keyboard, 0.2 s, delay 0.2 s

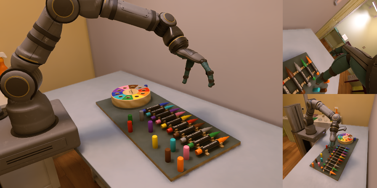R 160 258 656, 5 98 -17, 68 -16 -71, 81, tips 13 -10 103, 18 89 104, 3 90 105. Base. Camera 474, -3 40 92, 100 7 0

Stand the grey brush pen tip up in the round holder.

> a3 f5 s3 e2 j1
